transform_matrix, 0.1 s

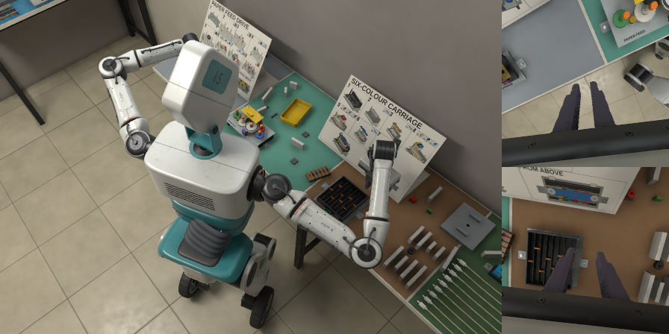R 271 -515 928, 12 -5 -99, -45 -90 -1, 39. L 470 261 936, 0 0 -100, -69 -72 0, 19. Base. Camera -543 -473 2150, 50 27 -82, 40 -92 -6
right matrix: 0.887 -0.446 0.118 0.271 -0.443 -0.895 -0.049 -0.515 0.127 -0.009 -0.992 0.928; gripper: 0.039
left matrix: 0.721 -0.692 -0.002 0.470 -0.692 -0.721 0.001 0.261 -0.002 0.001 -1.000 0.936; gripper: 0.019
base: 0.000 0.000 0.000

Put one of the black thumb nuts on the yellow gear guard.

right matrix: 0.891 -0.446 0.089 0.241 -0.445 -0.895 -0.037 -0.560 0.096 -0.006 -0.995 0.928
left matrix: 0.722 -0.692 -0.001 0.470 -0.692 -0.722 0.002 0.260 -0.002 0.000 -1.000 0.937
